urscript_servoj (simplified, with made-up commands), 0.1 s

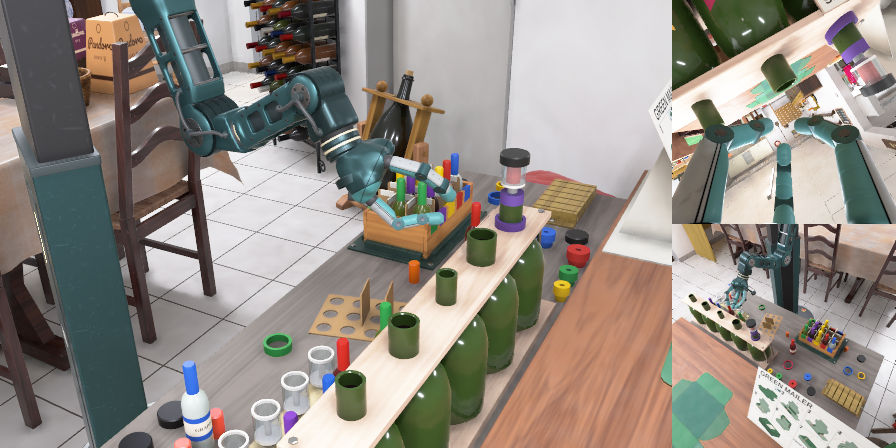R joints 68 15 104 -3 -85 -41, 335 -495 298, 67 -63 -38, 55 9 83, 30, tips 0 -23 152, 20 12 152, -20 12 152. Torso joints 751. Base. Camera -242 -1294 751, 41 80 -44, 88 -47 -4
servoj([1.1880, 0.2680, 1.8204, -0.0510, -1.4881, -0.7231])
rq_move(204)
set_thumb([0.000, -0.023, 0.152])
set_index([0.020, 0.012, 0.152])
set_middle([-0.020, 0.012, 0.152])
set_torso([0.751])
set_base([0.000, 0.000, 0.0000])

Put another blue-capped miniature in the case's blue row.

servoj([1.2775, 0.3395, 1.7275, -0.0846, -1.4671, -1.0971])
set_middle([-0.020, 0.011, 0.152])
set_base([0.000, 0.000, -0.0003])
